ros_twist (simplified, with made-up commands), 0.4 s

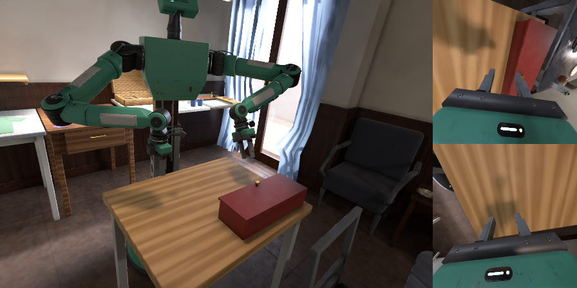R 515 -168 145, 0 0 -100, 97 25 0, 45. L 527 233 167, 46 12 -88, 85 21 47, 45. Base. Camera 1326 -336 605, -83 42 -38, 41 91 9

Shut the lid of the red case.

right_twist: {linear: {x: 0.000, y: 0.000, z: 0.000}, angular: {x: 0.00, y: 0.00, z: 0.00}}
right_gripper: {position: 0.045}
left_twist: {linear: {x: -0.020, y: -0.005, z: 0.018}, angular: {x: -0.01, y: 0.06, z: 0.00}}
left_gripper: {position: 0.045}
cmd_vel: {linear: {x: 0.000, y: 0.000}, angular: {z: 0.000}}
